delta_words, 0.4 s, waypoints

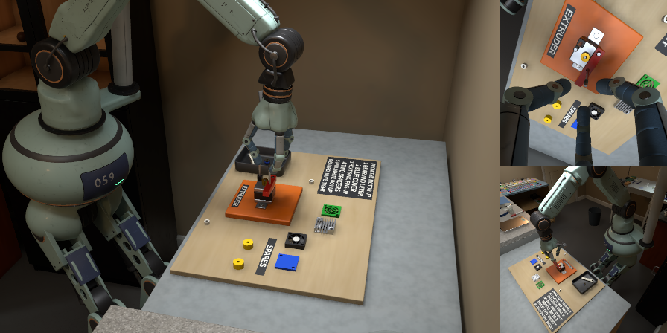R 27 575 1030, -10 99 1, 96 10 -26, 35, tips 0 -25 147, 22 12 146, -22 13 147. Base. Camera 717, -1 49 87, 100 3 0

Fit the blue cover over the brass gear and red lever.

R up 18 tipaway 0 close 1t500499500i499500499m500500500 B500500500
